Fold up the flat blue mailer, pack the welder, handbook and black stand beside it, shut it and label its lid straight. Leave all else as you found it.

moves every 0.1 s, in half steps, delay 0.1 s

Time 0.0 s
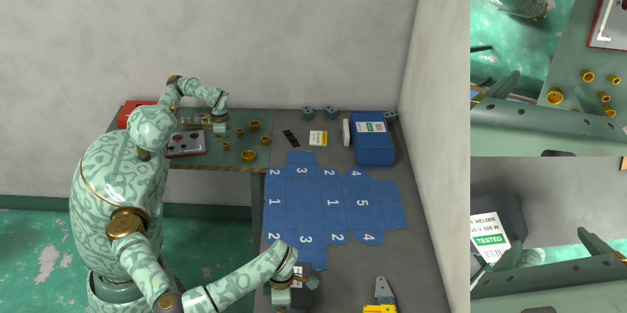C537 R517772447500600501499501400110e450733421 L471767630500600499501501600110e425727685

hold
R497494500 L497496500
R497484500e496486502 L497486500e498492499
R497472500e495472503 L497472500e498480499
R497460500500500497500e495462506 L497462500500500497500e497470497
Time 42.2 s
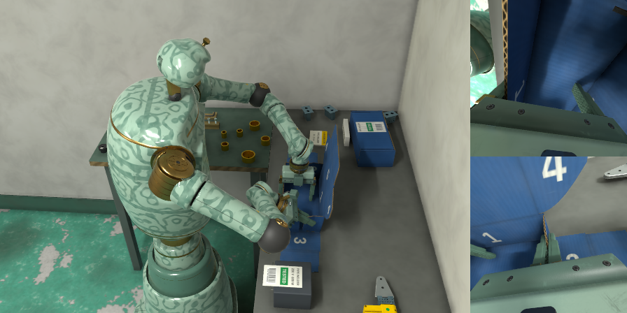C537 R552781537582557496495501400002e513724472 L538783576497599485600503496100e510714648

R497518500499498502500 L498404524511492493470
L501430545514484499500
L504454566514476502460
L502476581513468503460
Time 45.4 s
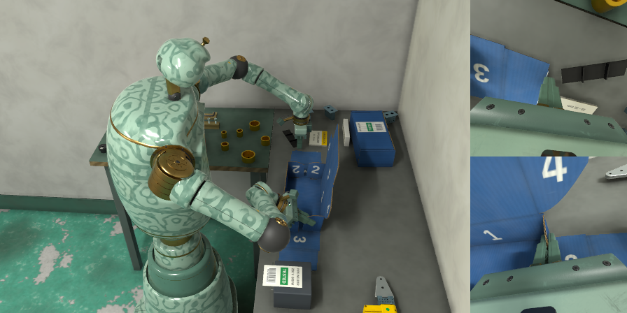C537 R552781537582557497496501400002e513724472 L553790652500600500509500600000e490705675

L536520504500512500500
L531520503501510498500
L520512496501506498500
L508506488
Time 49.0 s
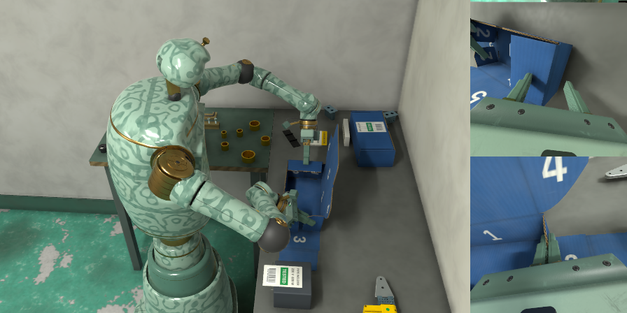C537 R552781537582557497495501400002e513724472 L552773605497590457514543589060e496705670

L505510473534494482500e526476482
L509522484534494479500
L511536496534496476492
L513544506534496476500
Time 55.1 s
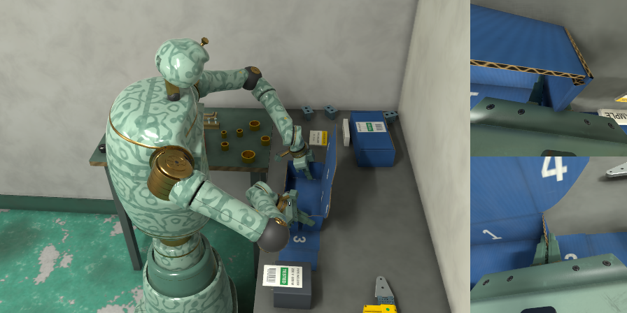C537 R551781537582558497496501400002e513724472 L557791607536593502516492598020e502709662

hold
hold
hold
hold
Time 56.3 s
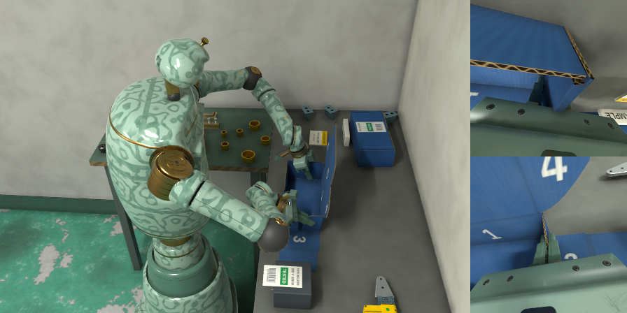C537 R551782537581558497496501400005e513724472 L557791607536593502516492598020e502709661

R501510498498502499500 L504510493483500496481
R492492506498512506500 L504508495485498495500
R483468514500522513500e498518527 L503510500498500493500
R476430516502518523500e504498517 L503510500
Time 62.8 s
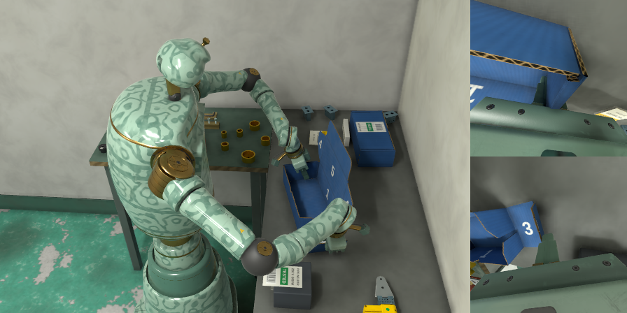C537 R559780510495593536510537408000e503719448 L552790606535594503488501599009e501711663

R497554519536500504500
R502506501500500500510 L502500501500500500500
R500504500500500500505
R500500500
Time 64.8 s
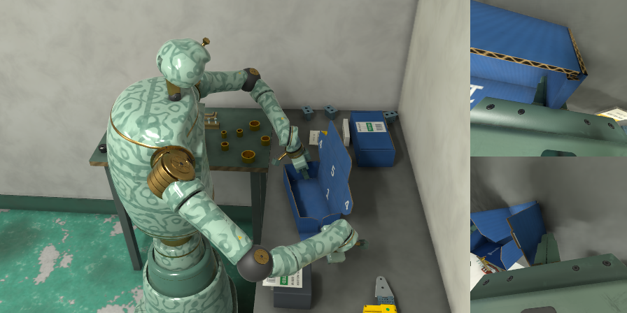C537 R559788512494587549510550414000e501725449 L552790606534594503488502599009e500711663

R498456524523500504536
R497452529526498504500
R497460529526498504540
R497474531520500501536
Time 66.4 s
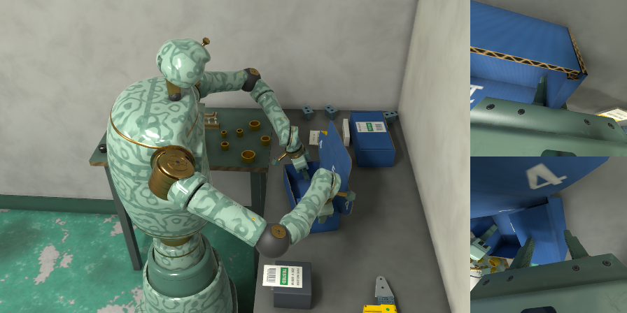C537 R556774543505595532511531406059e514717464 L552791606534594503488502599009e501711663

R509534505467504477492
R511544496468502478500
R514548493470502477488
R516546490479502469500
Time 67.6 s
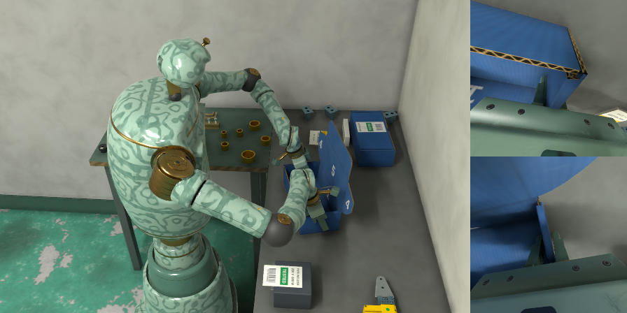C537 R561787538538593497512492401019e516721473 L552791606533594502487502599009e501711663

hold
hold
hold
hold
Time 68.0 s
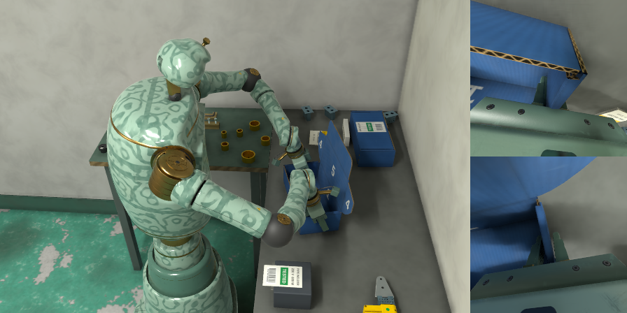C537 R561787537538593497512492401019e516720473 L552791606533594502487502599009e501711663

hold
R502496491
R502494488
R503494490
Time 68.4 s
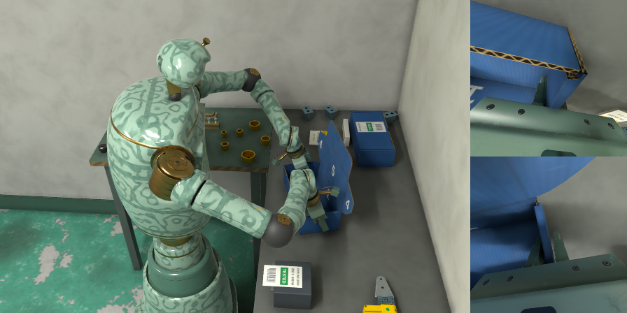C537 R561786537538593497512492401019e516720472 L552791605533594501488503599009e501711663

hold
R502498494
hold
hold
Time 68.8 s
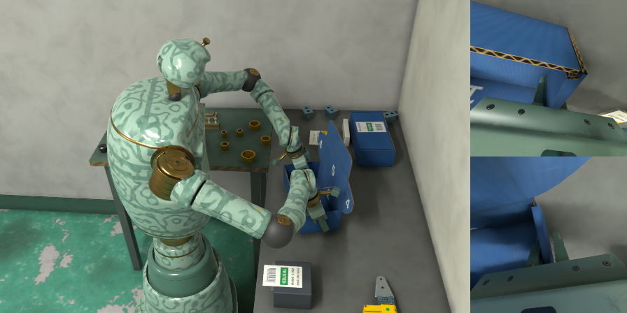C537 R561786536538593497512492401019e515720472 L552791605533594501487503599009e501712663

hold
hold
R501510496
R501522496
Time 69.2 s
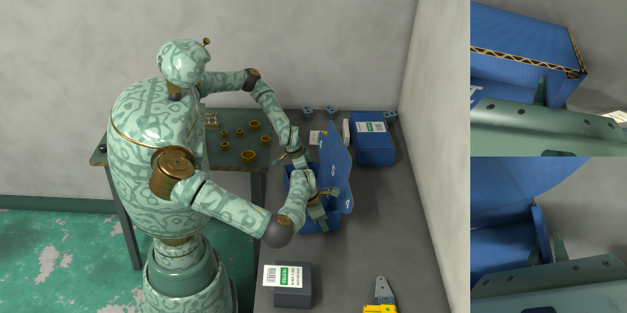C537 R561787536538593497512492401019e515720472 L552791605533594501487503599009e501712663

R501528496
R501530496
R501534496
R501540496
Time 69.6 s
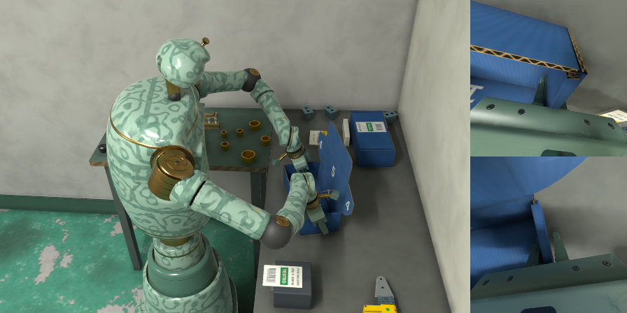C537 R561790537538593497512492401018e515722473 L552791605533594502487502599009e501711662

R502538494
hold
hold
hold
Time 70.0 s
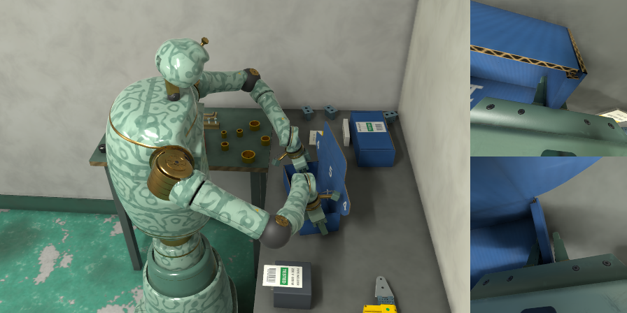C537 R561791537535594497512492401018e515722473 L552791605533594502487502599009e501712662

L502520507508502497510
L502526510515502495500
L502532510516502493500
L501536508515502495500
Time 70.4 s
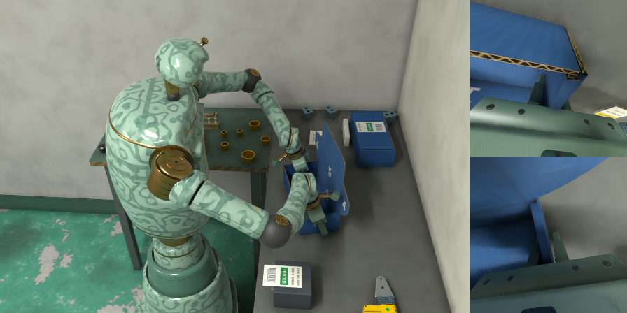C537 R561791537535594497512492401018e515722473 L552791606534594508488496599019e502712661

L499538507512502495500
hold
hold
R506504500502500494508e498498490 L500508503501498493507
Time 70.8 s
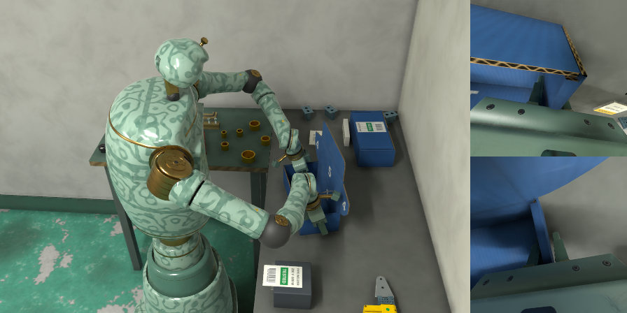C537 R561791537535594497512492401018e515722473 L552791607534594510489493599019e503712660

R506472502508500494500e503482479 L501474498497498492500
R506428505512502495500 L505432497493498489500
R499396507511502496500 L502398494492500491500
R498396506507500498500 L497398495
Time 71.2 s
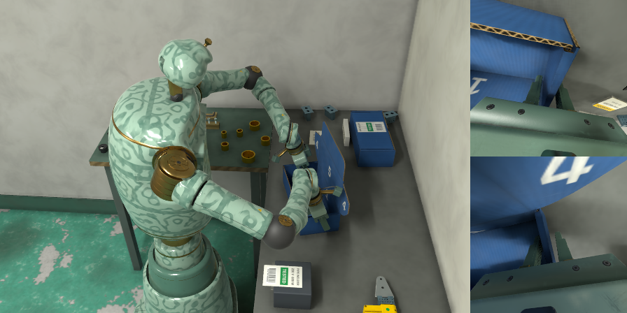C537 R561778537536593503511498401026e516716469 L552779606537593505488499599026e501706665

R499418504 L500418497498500499500
R502454501 L501454498
hold
hold
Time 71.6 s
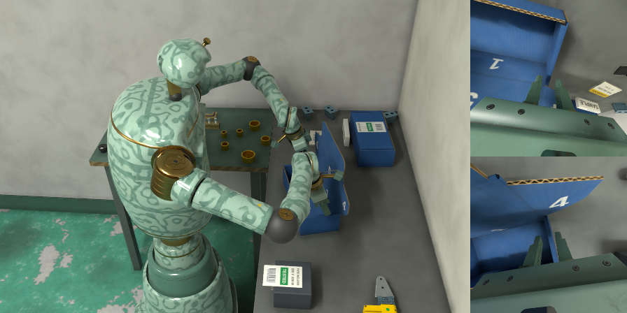C537 R561767538536593504512500401026e518710467 L552768605537593505488500599026e501701666

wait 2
R498500499
L497500500
R498500499 Le500492503
hold
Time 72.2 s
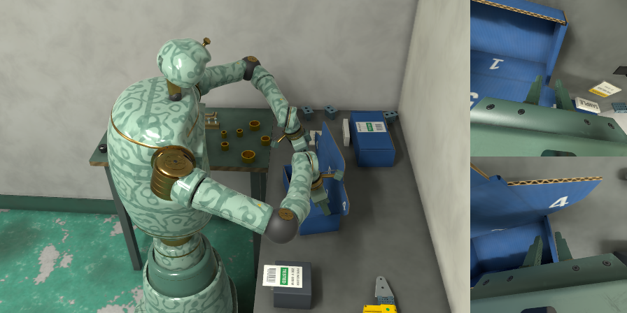C537 R561767538536593504512499401026e518710467 L552768605537593505488500599026e501700666

hold
hold
R493500462502502501534 L491494516499492502540
R487502423502504504500 L484486534497482503540
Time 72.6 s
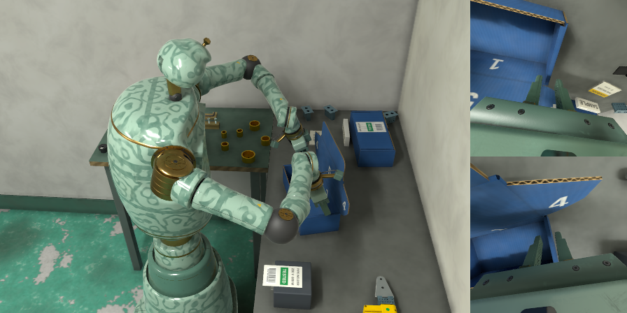C537 R561767535536593504511500401041e517710465 L552767607537593505487500599047e500699667

R486502396500506506500 L476474556495472503540
R490500392500508506500 L469468568495464503530
R503500389499508507500 L467466579495460506500
R518502392499508507500 L469468579495460506500
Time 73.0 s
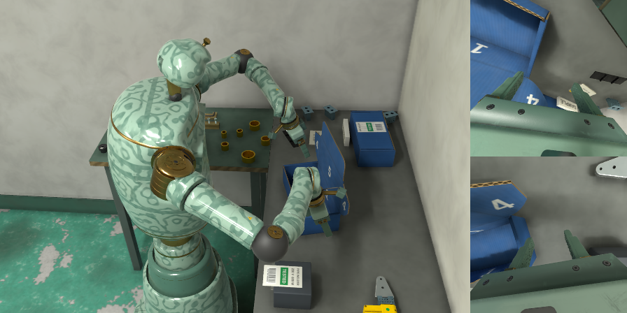C537 R560767510532595502506501400060e508708447 L545760622531594510460503592096e492695676

R533502394499508507500 L485480576495460506500
R541500396500506506500 L502494575495460506500
R546500397500506506500 L521512573495460506500
R547500396499508504500 L537524571495460506500
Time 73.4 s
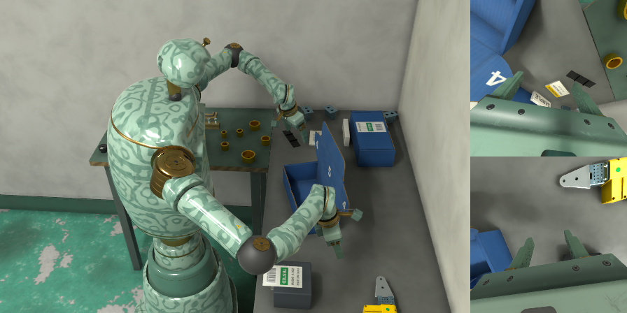C537 R568768488528596502501501400060e501706439 L547760638523596514435504576096e485693681

R544502396498508506500 L545530567495462506500
R546500397499508507500 L546530566496462505500
R544500396500508506500 L547532569496460505500
R544500399499506504500 L545532567495460503500
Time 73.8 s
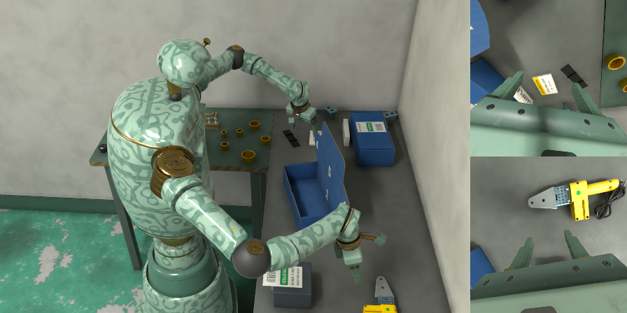C537 R576768469524597500496501400060e499705437 L556766650516597516419503558096e488695678

R542500402499506504500 L545532567493460505500
R537498416499506504500e517492514 L546530566496460505500
R522500450 L546530566496462505500
R508498481 L546530563496462505500
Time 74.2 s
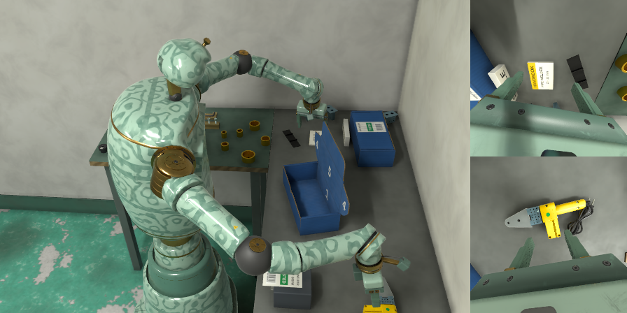C537 R584768452521598499492501400060e501704439 L567773664507599515405501532096e495699672

L537524552496470502500
L527516539499478502500
L514508520500488500500
hold
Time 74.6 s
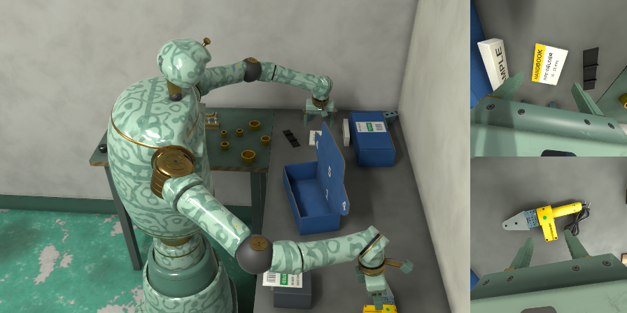C537 R584768452521598499492500400060e501704439 L573777672502599514401500515096e502703665

L500500500
hold
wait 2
L498498499
R500498500 L498496499
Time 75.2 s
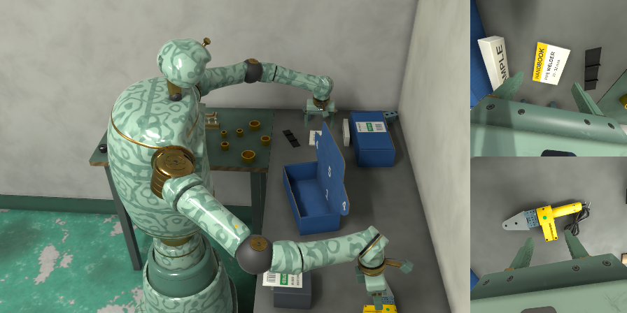C537 R584768452521598499492500400060e501704439 L573777672502599514401500515096e502703665

hold
hold
hold
R499534502500498500500
R499570502500496500500
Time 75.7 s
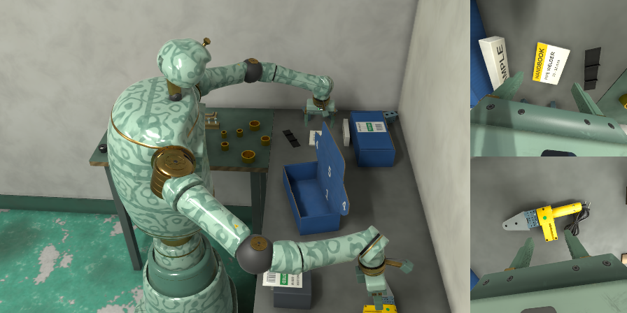C537 R584768452521598499493500400060e502705439 L573777672502599514401500515096e502702665

R499584502 L500500500
R500572500500498500500
R499558502
R497544500
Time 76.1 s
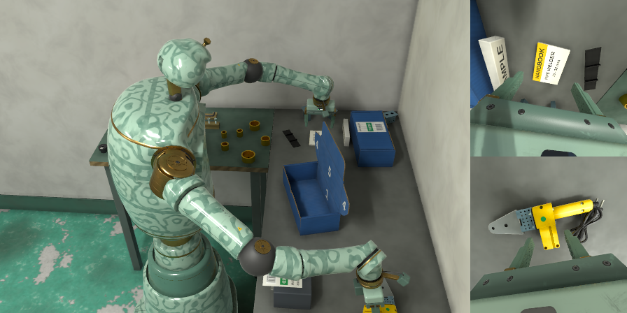C537 R584786452521598499495500400060e503712444 L573777672502599514401500515096e502702665

R498524499
R498508499
hold
hold
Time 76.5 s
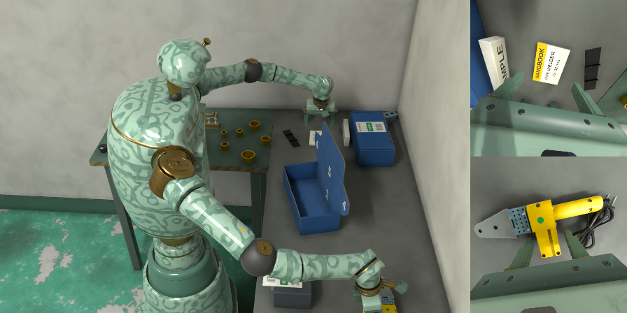C537 R584789452521598499495500400060e503714445 L573777672502599514401500515096e502702665

hold
hold
R500498500500500500462
hold
hold
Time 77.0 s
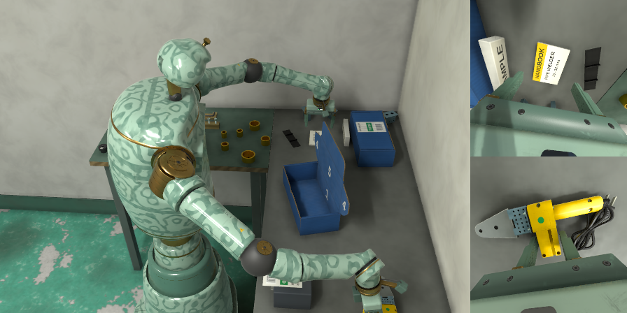C537 R584789452521598499495500400033e503714445 L573777672502599514401500515096e502702665

hold
R499476502
R496436505
R487412515
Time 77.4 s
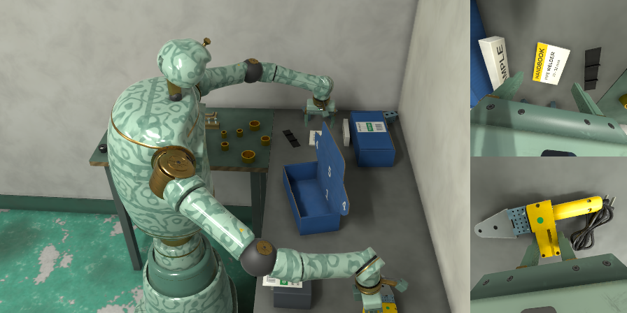C537 R583781453521598499495500400033e502711443 L573777672502599514401500515096e502703665

R470420535500498500500
R454442558500496500500
R441462576500494500500e478476471
R432474586e480482477
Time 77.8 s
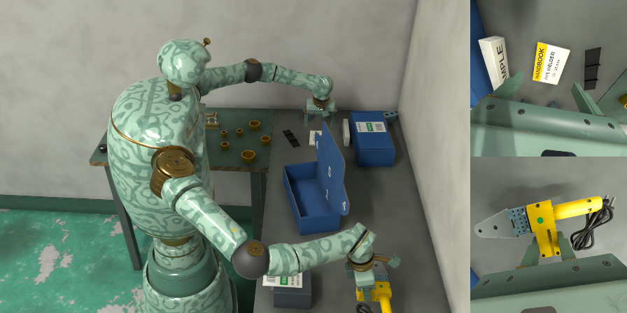C537 R574770466522598499497500400033e498705436 L573777672502599514401500515096e502703665

R428476591502496501500e488486487
R426476592502494501500e494490492
R426478592e501492498
R431478593500496500500
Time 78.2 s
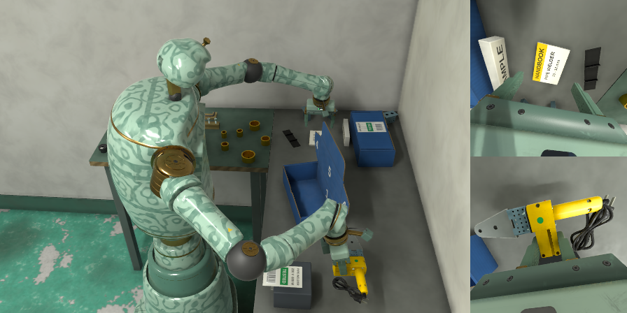C537 R559766485521598500500500400033e496703434 L573777672502599514401500515096e502703665

R435478595500494500500
R447482599500494500500
R463488605502494501500
R478494612
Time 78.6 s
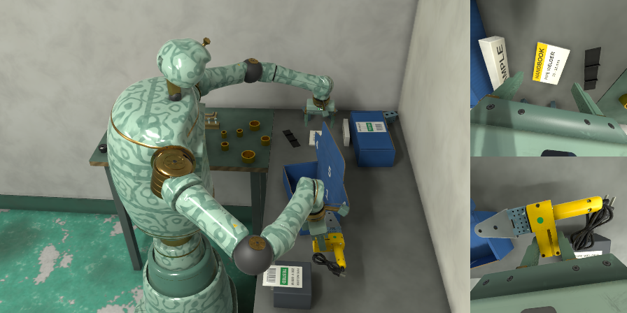C537 R550763506521598501504500400033e503703440 L573777672502599514401500515096e502702665

R488496616500496500500
R492498617501494498500
R492498617501494498500
R494498615501494498500
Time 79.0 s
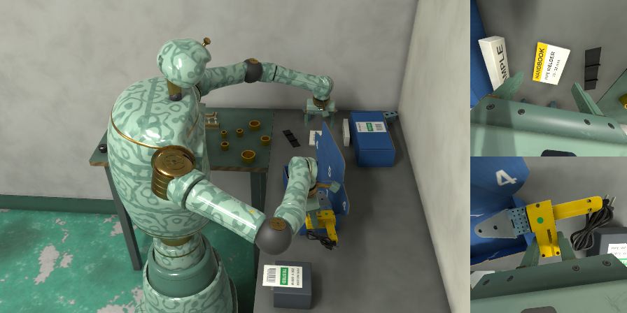C537 R549763530521598502507500400033e515704457 L573777672502599514401500515096e502702665

R495496617
R495496617500496500500
R495498614500494500500
R495498614501494498500
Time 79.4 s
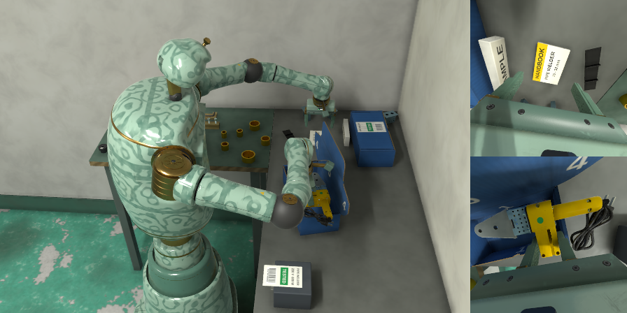C537 R548763555520598502511500401033e523704479 L573777672502599514401500515096e502702665

R495496617
R495496593501496498500
R496496544
R499498510
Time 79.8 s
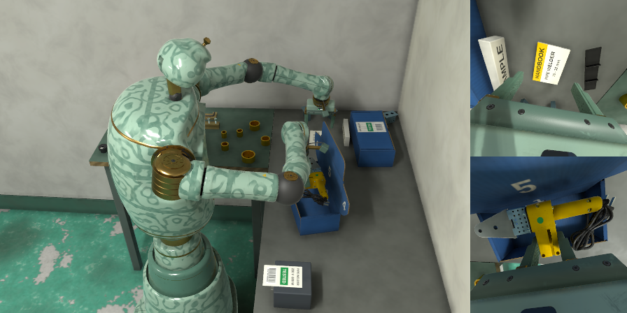C537 R547763570521598503513500401033e524704497 L573777672502599514401500515096e502702665

hold
R500498497
hold
R500502500
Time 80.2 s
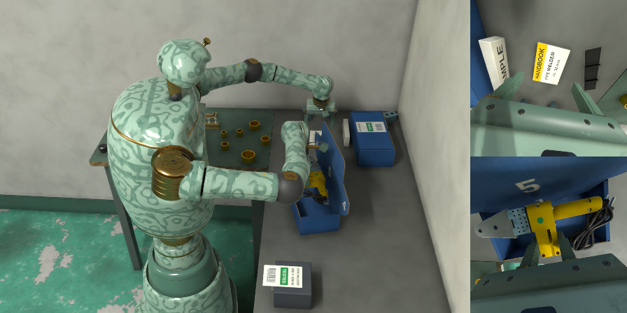C537 R547763570521598503513500401033e524704496 L573777672502599514401500515096e502702665

R506524500
R508552499
R506572500
R503578500
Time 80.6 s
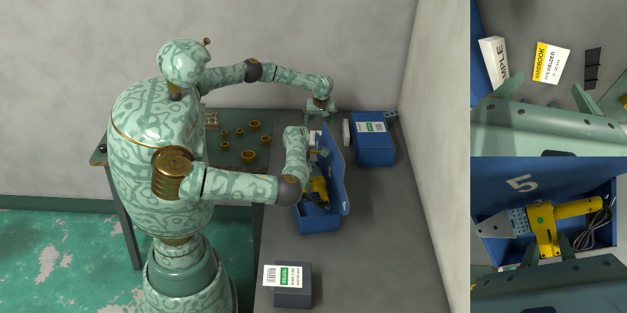C537 R549772570520598503513500401033e522710498 L573777672502599514401500515096e502702665

R500576500
R498566499
R497550500
R498532499
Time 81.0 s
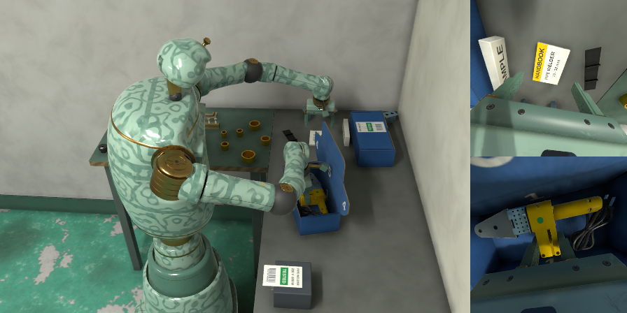C537 R549787570521598503513500401033e519719499 L573777672502599514401500515096e502702665

R498514499
hold
hold
R500502500500500500517
hold
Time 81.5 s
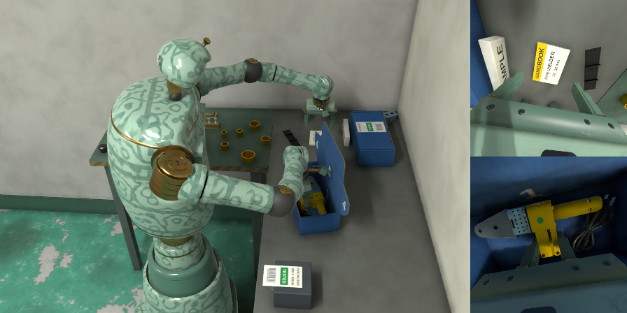C537 R549788570521598503513500401033e519720499 L573777672502599514401500515096e502702665

hold
hold
R498484499
R498460499
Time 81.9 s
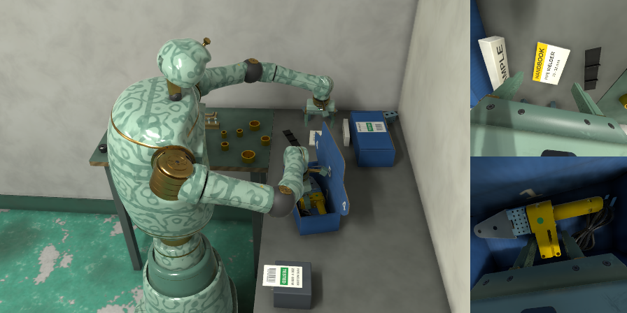C537 R549788570521598503513500401050e519719499 L573777672502599514401500515096e502702665

R500434500 L500520500
R500412497501498498500 L501556498
R502410488503492497500 L501580498
R504426477507482495500 L501576498
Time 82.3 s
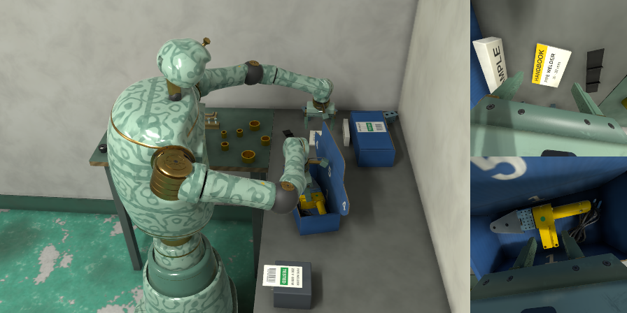C537 R549774569522598504514501401050e522711495 L573784672502599514401500515096e504708660

R504454477505482497500 L501552498
R502480486
R500494497500498500500 L499504502
hold
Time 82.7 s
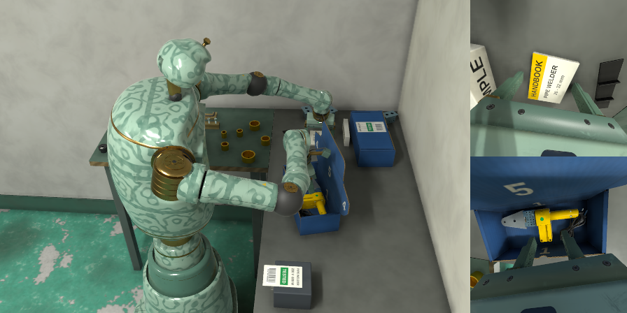C537 R550766566523597509523504403050e523708490 L574793672502599514401500515096e505712656

hold
R503492479507484495473 L499500502500498500473
R505484460511470491500 L499494502
R507478451513464490500 L497458497502500501500e493468523
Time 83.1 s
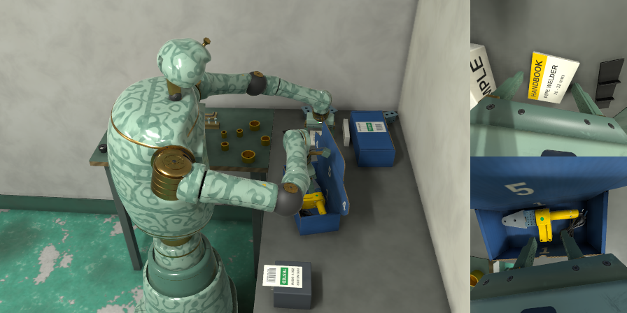C537 R550764562525596515533506406023e522709482 L573793672503599514401501515074e505712657

R506478453513462490500 L494418492500504500500
R506478453513464490500 L478408479500510500500
R506478453513464490500 L462422462499516502500
R506476453513462490500 L444440442499524502500
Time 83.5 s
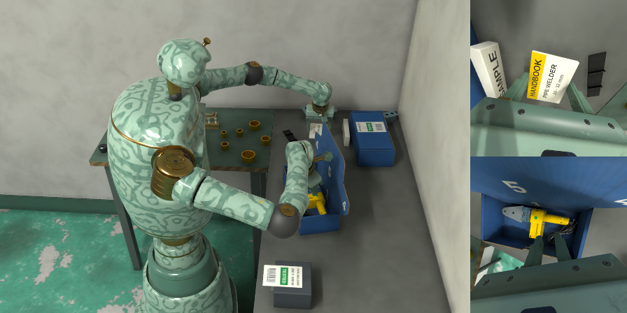C537 R552759552526592531557512419023e517711465 L570777668504599514402501521074e499701668

R505478451513462490500 L432452429499530502500
R505478451513464490500 L427458422499532502500
R505478451513464490500 L426458421499532502500
R505478451513462490500 L426460421500534503500
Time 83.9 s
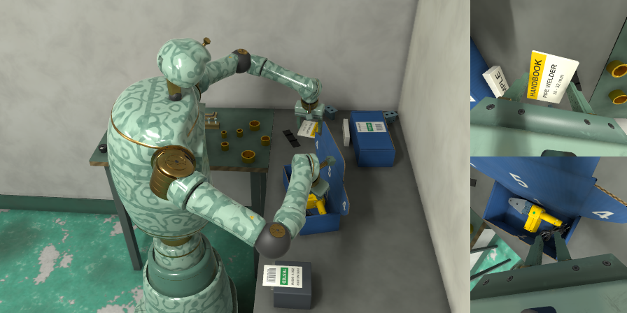C537 R553755542522586546577514438023e509712451 L555768653507599513409501542074e489696678

R505476451513462490500 L426460421500534503500
R503476453515462489500 L427460419499534502500
R503476453515462489500 L430460419499534502500
R502478452513464490500 L442468417499534502500
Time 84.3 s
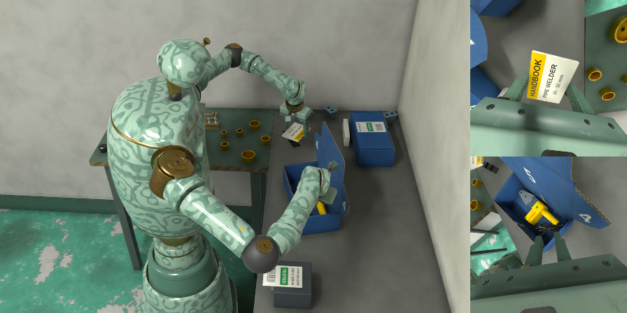C537 R554750533515580558591513460023e502711442 L541761638509599511421501561074e484692681

R503478450513464490500 L461478414499532502500e527486484
R505478451513462490500 L490492404500532500500
R503478450512462489500 L514506397500534500500
R503478450512462489500 L531516393500534500500
